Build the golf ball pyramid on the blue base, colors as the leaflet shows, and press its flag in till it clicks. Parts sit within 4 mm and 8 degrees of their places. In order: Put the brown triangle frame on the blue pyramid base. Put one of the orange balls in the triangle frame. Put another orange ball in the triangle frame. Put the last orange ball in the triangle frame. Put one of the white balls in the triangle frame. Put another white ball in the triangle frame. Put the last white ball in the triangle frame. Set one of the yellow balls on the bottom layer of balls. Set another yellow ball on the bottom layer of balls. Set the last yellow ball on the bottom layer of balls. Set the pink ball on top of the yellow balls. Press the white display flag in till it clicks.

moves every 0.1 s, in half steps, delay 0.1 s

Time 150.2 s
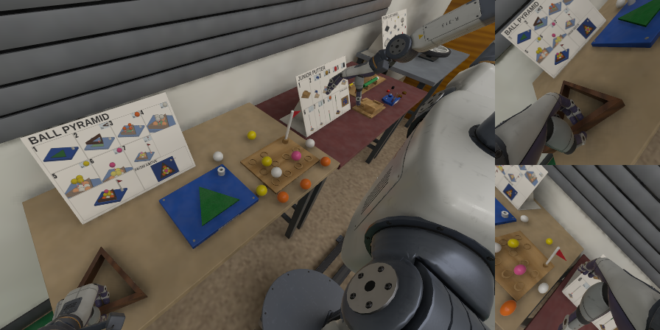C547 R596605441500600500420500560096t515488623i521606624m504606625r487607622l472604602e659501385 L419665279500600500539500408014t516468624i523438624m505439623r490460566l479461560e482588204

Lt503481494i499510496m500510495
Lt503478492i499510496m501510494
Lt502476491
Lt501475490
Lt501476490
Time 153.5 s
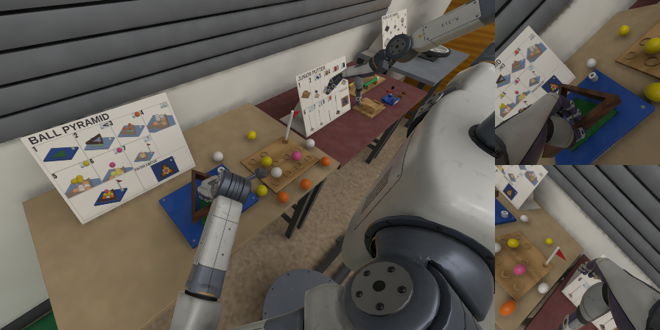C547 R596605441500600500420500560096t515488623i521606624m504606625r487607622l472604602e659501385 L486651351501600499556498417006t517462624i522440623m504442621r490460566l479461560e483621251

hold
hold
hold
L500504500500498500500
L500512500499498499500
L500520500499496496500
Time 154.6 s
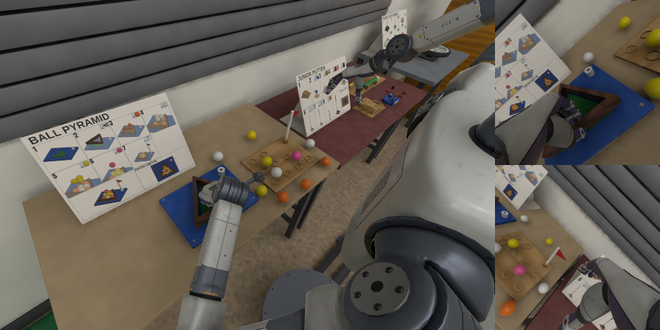C547 R596605441500600500420500560096t515488623i521606624m504606625r487607622l472604602e659501385 L486658351505600497558495418006t517462624i522440623m504442621r490460566l479461560e485623251

L510500488e499496490
L510500488
L509504492503500503500
L506510495504500504500
L503510497507502504500
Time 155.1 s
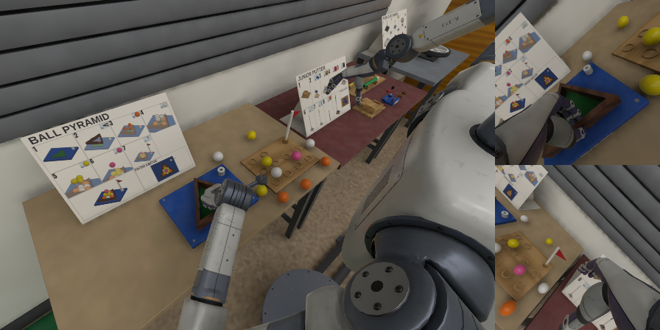C547 R596605441500600500420500560096t515488623i521606624m504606625r487607622l472604602e659501385 L488659349504600498558496419006t517462624i522440623m504442621r490460566l479461560e485623249

L503510497507502504500
L501506499504500504500
hold
hold
hold
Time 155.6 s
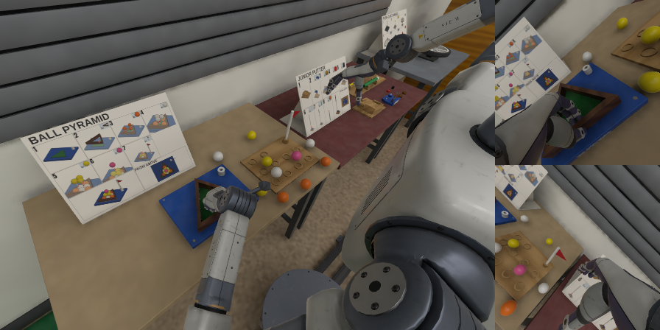C547 R596605440500600500420500560096t515488623i521606624m504606625r487607622l472604602e659501385 L489660349501600502558501419006t517462624i522440623m504442621r490460566l479461560e487624246

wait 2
R500500500501500501500
R501502501503500503500
R503502500503500506500
R504504502505500509500e523516495
R506506503507500510500
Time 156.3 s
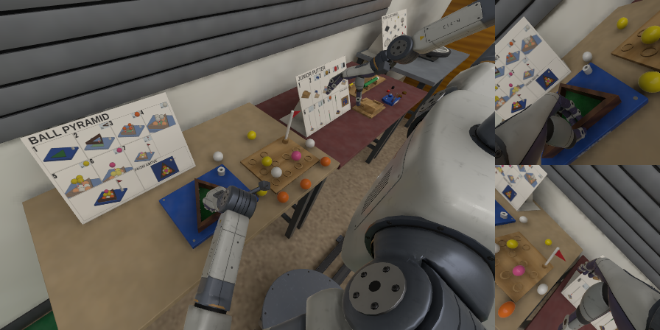C547 R597605441496600502420496560096t515488623i521606624m504606625r487607622l472604602e662503384 L489660349501600502558501419006t517462624i522440623m504442621r490460566l479461560e487624246

R507508504508500512500e530526494
R507510504510500513500e537534493
R510514505511502512500
R510520505512502510500
R511526503511504509500
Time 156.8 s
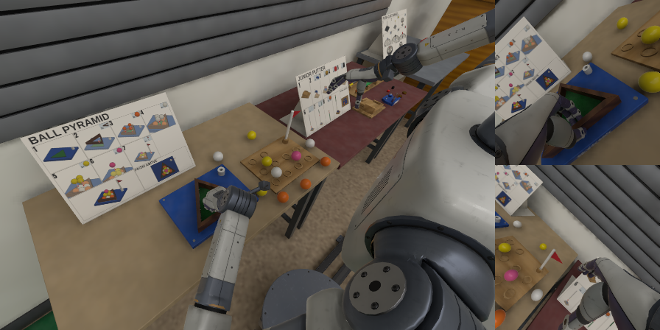C547 R598607442488599509422485560096t515488623i521606624m504606625r487607622l472604602e669509383 L489660349501600502558501419006t517462624i522441623m504442621r490460566l479461560e487624246

R511530500511504506500e540554496
R511536498508504503500e538556497
R509544492507504499500e538562500
R506552486504500496500e534564504
R502556479502498493500e531564504
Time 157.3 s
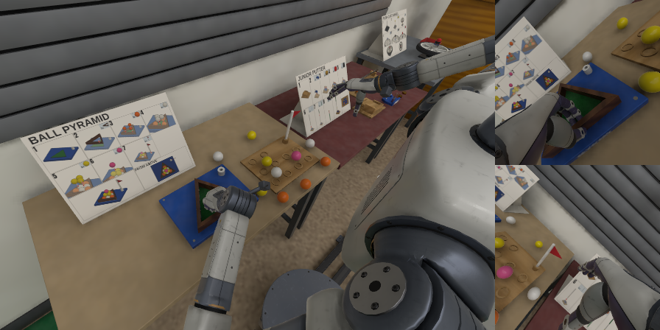C547 R600616442485597517424477561096t515488623i521606624m504606625r487607622l472604602e678523382 L489660349501600502558501419006t517462624i522440623m504442621r490460566l479461560e487624246

R498558472500496492500e524562505
R494558464498492489500e518560508
R490556460493488487500e515556510
R484554454490484487500e512552513
R482552449489480488500e508550514
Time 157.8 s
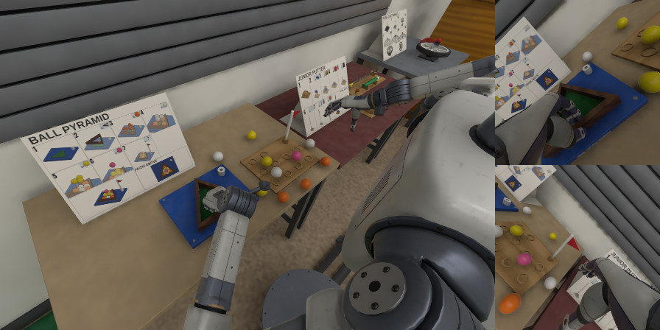C547 R599631432492599513418486556096t515488623i521606624m504606625r487607622l472604602e685541384 L489660349501600501558501419006t517462624i522440623m504442621r490460566l479461560e487624246

R482546449489478488500e502548514
R479538448489478491500e501544513
R479532451490478493500e501534513
R482526454492478494500e500528511
R486520461492480494500e495524513
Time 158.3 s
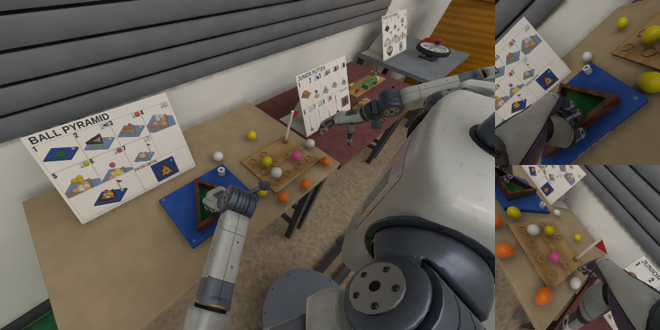C547 R595641420498600504409497540096t515488623i521606624m504606625r487607622l472604602e685551387 L489660349501600501558501419006t517462624i522441623m504442621r490460566l479461560e487624246

R487514468493484496500e498518510
R489510477496488498500e498512507
R493506487497492500500e498508504
hold
hold
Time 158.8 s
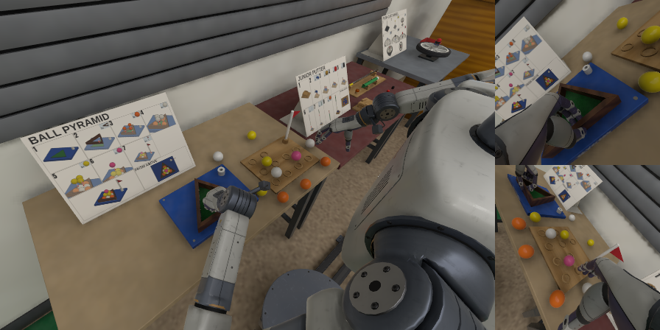C547 R593643415500600500405500532096t515488623i521606624m504606625r487607622l472604602e685554389 L489660349501600501558501419006t517462624i522440623m504442621r490460566l479461560e487624246

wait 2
Ri501500500r500494501l500499500
Ri502500500m501500500r500467498l502482507
Rm502500500r502438474l505451500
Ri502500500m502500500r502444453l507437475
Rr503468451l505456455
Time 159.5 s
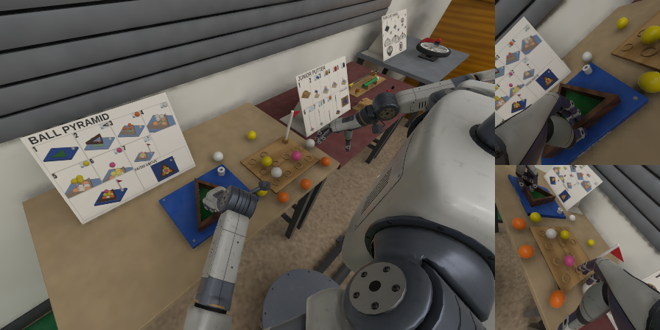C547 R593643415500600500405500532096t515488623i523605624m505606625r487571618l474583609e685554389 L489660349501600501558501419006t517462624i522440623m504442621r490460566l479461560e487624246

Rl503483458
Rr500499491l500499479
Rr501500498l501500496
R500504500t500510501i500486501m500489500r500501496l501501498 Lt500487495i499507497m500505497
R501510499t500512501i500485501m500488500r500501496 Lt500499500i500501500m500501500
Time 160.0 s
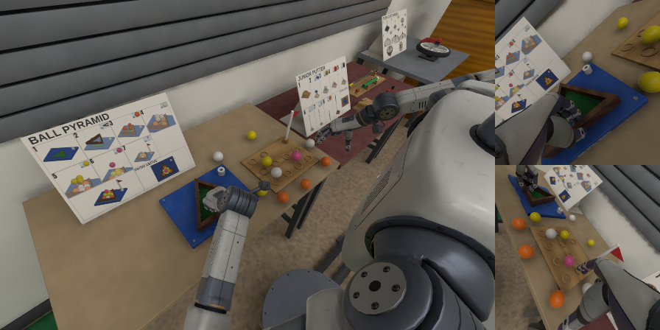C547 R593643415500600500405500532096t515488623i524605624m506606625r490539570l478538562e685554389 L489660349501600501558501419006t517462624i522440623m504442621r490460566l479461560e487624246

R500522497t500513501i500487500m500488500 Lt500502500i500498500m500498500
R499538499t500512500i500489500m500488500l500500499 Lt500504500i500496500m500496500
R497548500t500513500i500488500m500488500 Lt499513499i500490501m500489501
R500552500t500512500i500489500m500488500 L500502500t499524499i501479502m501479503
R500544500t500510500i500495500m500494500 Lt499519500i501484502m501484503
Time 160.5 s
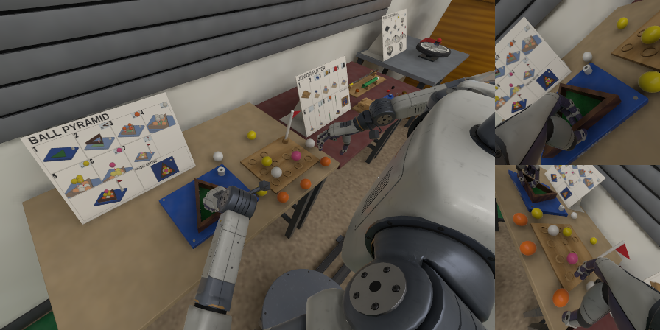C547 R593650414500600500405500532064t515507624i524584626m506587625r490540566l479539560e683557392 L489660349501600502558501419016t517468624i522435623m504437622r490460566l479461560e487624246

R503530500t500504500i500498500m500495500 Lt499511500i501493501m502491502
R500516500t500503500i500499500m500496500 L500496500t499502500i501500500
Rt500504499i500496499m500496499 L500486500
Rt500501500i500499500m500498500 L497470497
R500500500 L495450494500498500500
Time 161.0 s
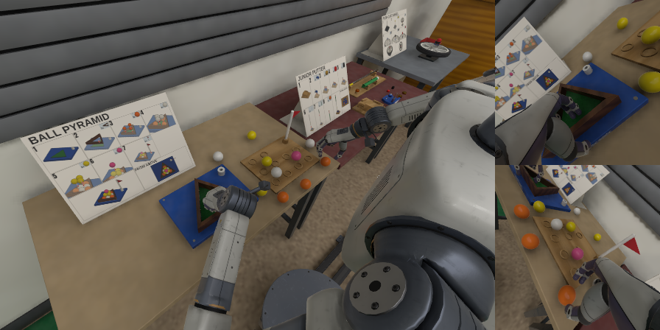C547 R593656414500600500405500532044t515517624i524576625m506577625r490540566l479539560e682561394 L489659349501600502558501419050t515486624i523421625m506421625r490460566l479461560e486623247

L482438478500494500500
L464434457500492500500
L445440436500490500500
L436446426500488500500
L433452420497486500500e475442424
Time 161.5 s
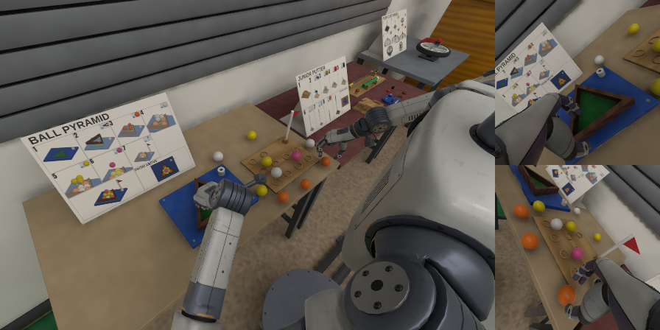C547 R593656414500600500405500532046t515516624i524577625m506577625r490540566l479539560e682561394 L483646341501600502562501421049t515486624i523421625m506421625r490460566l479461560e482618241

L433456420497486500500
L432454419499486501500
L433458420500488500500
L433458420500488500500
L433458420499488499500
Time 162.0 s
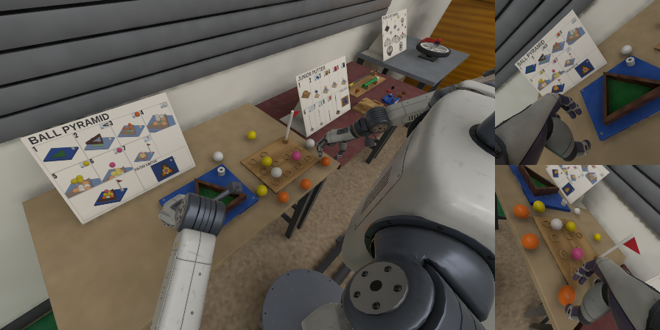C547 R593656414500600500405500532046t515516624i524577625m506577625r490540566l479539560e682561394 L466635321500600501570501429049t515486624i523421625m506421625r490460566l479461560e479603221

L433458420497486500500
L434458422499488501500
L441462432499488501500
L451468442500490500500
L463476458
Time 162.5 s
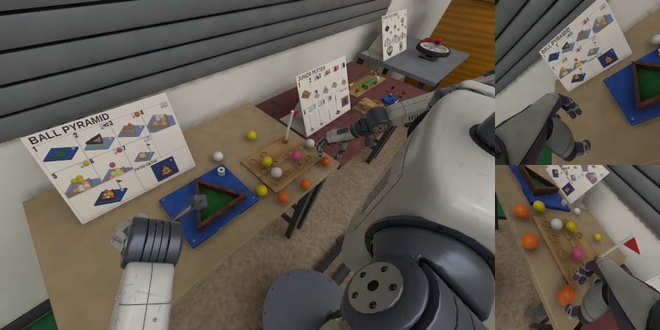C547 R593656414500600500405500532046t515516624i524577625m506577625r490540566l479539560e682561394 L451625302500600500577500437049t515486624i523421625m506421625r490460566l479461560e481584204

L474484470500496500500
L486492483
hold
L499500499
hold
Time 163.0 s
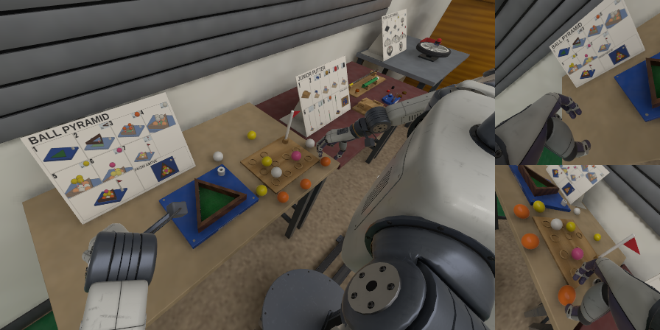C547 R593656414500600500405500532046t515516624i524577625m506577625r490540566l479539560e682561394 L445621296500600501579500439049t515486624i523421625m506421625r490460566l479461560e483575199

hold
R500506500t500498500i500502500m500502500
R500514500
R500526500
R500532500
R500530500
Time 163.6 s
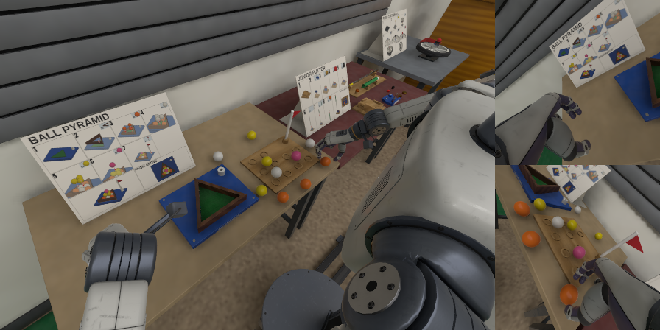C547 R593660414500600500405500532049t515515624i524579625m506579625r490540566l479539560e681562395 L445621296500600500579500439049t515486624i523421625m506421625r490460566l479461560e483575199

R500520500e490508512
R500510500
hold
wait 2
Rt500505500i500495500m500495500
hold
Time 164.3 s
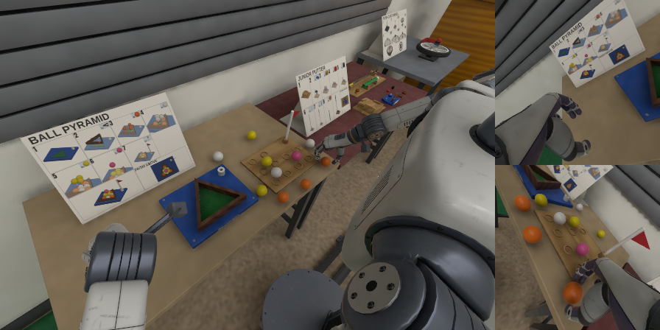C547 R593663414500600500405500532049t515515624i524579625m506579625r490540566l479539560e680564397 L445621296500600500579500439049t515486624i523421625m506421625r490460566l479461560e483575199

Rt500505500i500495500m500495500
Rt500504500i500495500m500495500
Rt500504500i500495500m500495500
Rt500499500i500494500m500495500
Rt500503499i500499499m500499499
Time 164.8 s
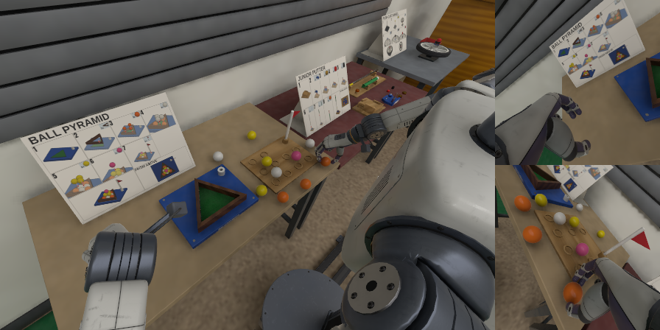C547 R593663414500600500405500532037t515519625i524572626m506572626r490540566l479539560e680564397 L445621296500600500579500439049t515486624i523421625m506421625r490460566l479461560e483575199

Rt501509498i499498499m500498498r500500498l500500498
Rt501515497i499497499m500497498r500500497
Rt501512498r500500497l501500497
R500494500i499494499m500495499r500500497
R500484500r500500497l501501498
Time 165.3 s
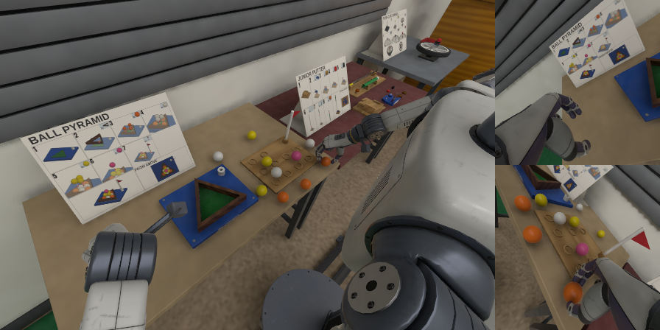C547 R593663414500600500405500532035t515521624i524572625m506572625r490540564l479539557e680564397 L445621296500600500579500439049t515486624i523421625m506421625r490460566l479461560e483575199

R490470493r500500497l500500498
R472456479500500503500r500500497l500500498
R445456462503500506500e498508504
R421466445504500507500r500501497l500501498e475520535
R404478436503500509500e443522570
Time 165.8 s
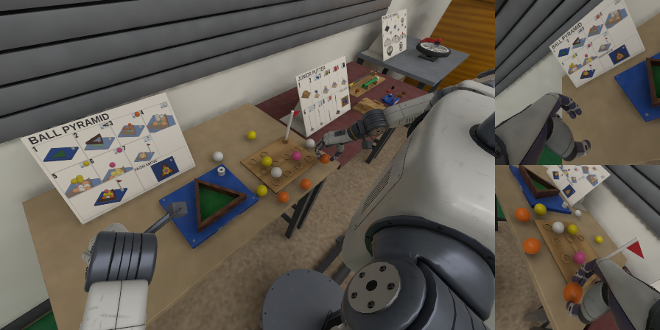C547 R588656411498600500405498532035t515521624i524572625m506572625r490540560l479540554e680563396 L445621296500600500579500439049t515486624i523421625m506421625r490460566l479461560e483575199

R399486433503500509500e403506608
R399488433503500509500r500501498l500501498 L499500501
R397490432503500509500e331494627 Le500498500
R396488433504500510500e324516600
R395492429501500510500r499502499e341546570
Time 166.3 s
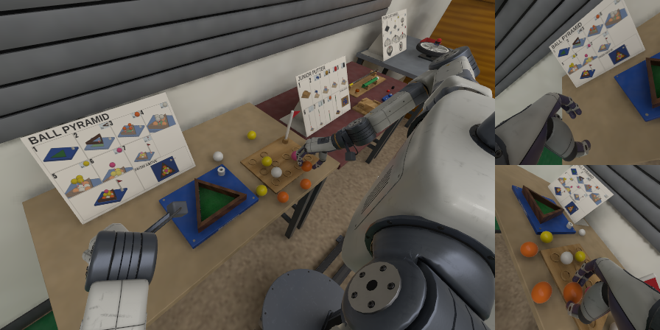C547 R564652395492600504405491531035t515521624i524572625m506572625r490541557l478541551e655564421 L445621296500600500579500439049t515486624i523421625m506421625r490460566l479461560e483575199

R393490433501500510500e350564542
R393490442501500510500e356562525
R390490450504500510500e352550513
R388492457504500510500e358538501
R384490464503500509500e367528490
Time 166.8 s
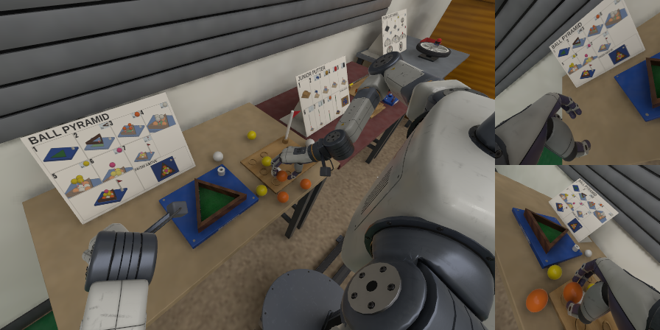C547 R535650379483598506407482531035t515521624i524572625m506571625r490543556l478542551e610578431 L445621296500600500579500439049t515486624i523421625m506421625r490460566l479461560e483575199

R382492471503500509500e379518485
R380490478503500509500e390512480
R380490481504500510500e399510474
R380490484504500510500e406508470
R380490484504500510500e410506466
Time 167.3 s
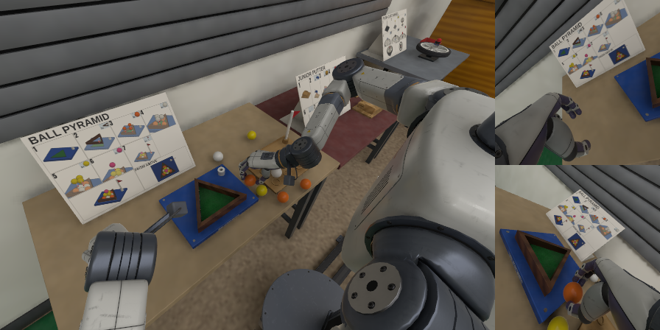C547 R506648372476597508408475531035t515521624i524572625m506571625r490543556l478542551e583582426 L445621296500600500579500439049t515486624i523421625m506421625r490460566l479461560e483575199

R380494484503500509500e416508464
R383496484503500509500e422512458
R396508486503500509500e433516458
R415524489503500509500t499510499i500494499e446520460
R444540493
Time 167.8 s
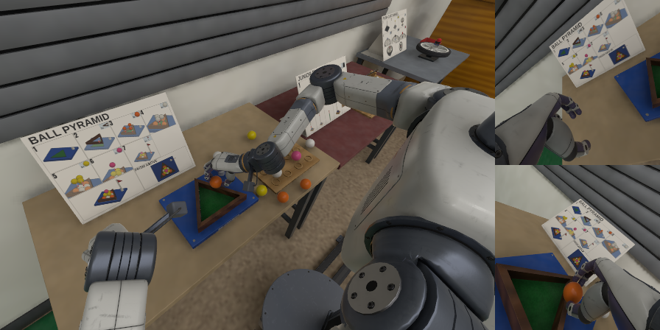C547 R478648368470595510410468530035t515521624i524572625m506571625r490543556l478542551e565584416 L445621296500600500579500439049t515486624i523421625m506421625r490460566l479461560e483575199

R475548496501500504500
R496546501t501511498
R504534502
R501518501
R500508500
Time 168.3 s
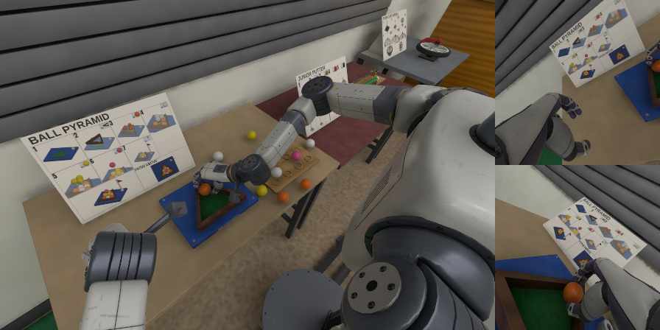C547 R473657368468594511411466530035t514521624i524571625m506571625r490543556l478542551e563591412 L445621296500600500579500439049t515486624i523421625m506421625r490460566l479461560e483575199

hold
hold
hold
Rt501506499i499497499m500497499
Rt500499500i500499500m500499500
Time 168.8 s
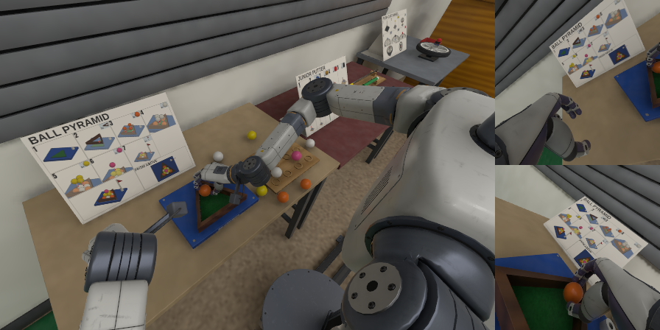C547 R473657367467594511411466530035t514521624i524571625m506571625r490543556l478542551e563591412 L445621296500600500579500439049t515486624i523421625m506421625r490460566l479461560e483575199

Rt500498500i500502500m500502500
Rt500496500i500504500m500505500
Rt500496500i500505500m500505500
Ri500504500r500500501l500500501
Rt501499500r500498504l501498503
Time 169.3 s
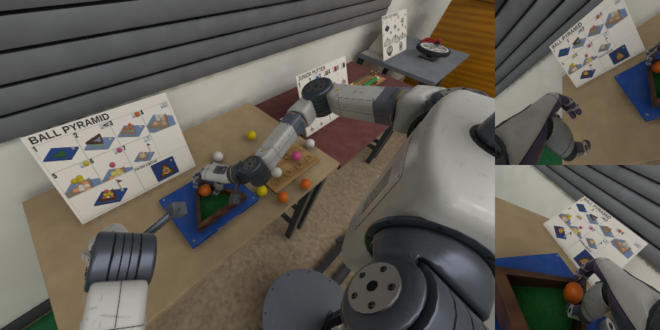C547 R473657368467594511411466530043t514517624i524575625m506576625r490543556l478542551e563591412 L445621296500600500579500439049t515486624i523421625m506421625r490460566l479461560e483575199

Rr500499503l501498505
R500496500r500498506l500499503
R500486500r500499505l500500502
R501466501r500500504l500500502e498474510
R507446502499498499500r500500502e500458517
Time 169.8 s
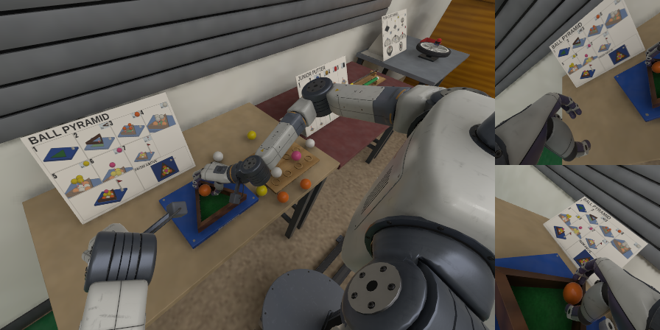C547 R473657368467594511411466530046t515516624i524577625m506577625r490540562l478540555e563590413 L445621296500600500579500439049t515486624i523421625m506421625r490460566l479461560e483575199

R528442506496494496500r500500502
R565456513493486493500r500500502l501500502
R597476521492482488500r500500502
R611492525490482487500e597464557
R614500525489482488500l500500501e603468548
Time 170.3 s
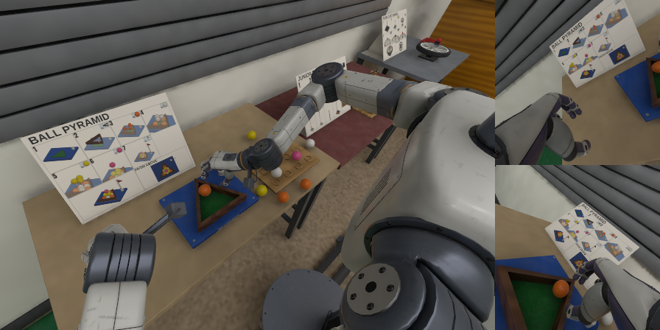C547 R483646370471595505408470525046t515516624i524577625m506577625r490540566l479540558e572581421 L445621295500600501579500439049t515486624i523421625m506421625r490460566l479461560e483575199

R613504523489480488500e608466541
R614508522489480488500e615470535
R611506522490480487500e612466526
R613508523490480487500e617464519
R613506523489480488500e616460509
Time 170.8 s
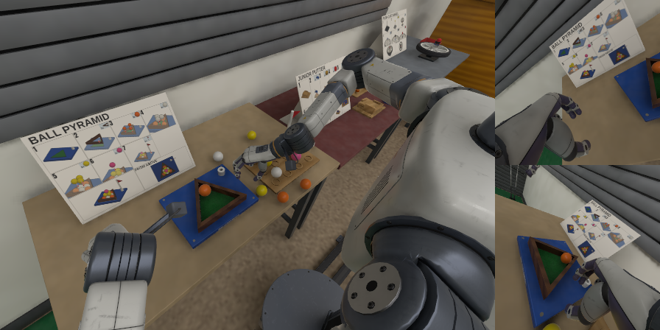C547 R511647375480598494402481511046t515516624i524577625m506577625r490540566l478540559e599573431 L445621296500600501579500439049t515486624i523421625m506421625r490460566l479461560e483575199

R613508523489480488500
R611508522490480487500e622468492
R611508524490482487500e622474481
R611508525490482487500e620476472
R607510523489482488500e609480466
